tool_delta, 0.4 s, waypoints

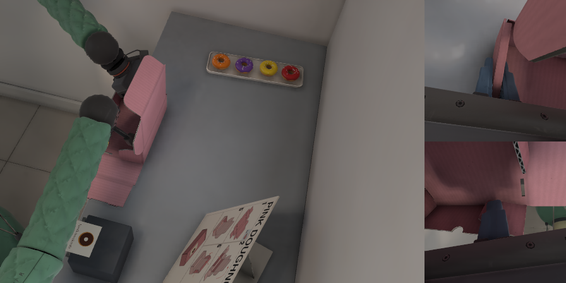R -206 1048 709, -6 93 36, -26 33 -91, 0. L -100 1059 850, 60 78 -16, -26 0 -97, 9. Base. Camera 1889, 7 83 55, 100 -8 0

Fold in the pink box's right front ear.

R500500494499502500502 L499501502500499501497 B500500500
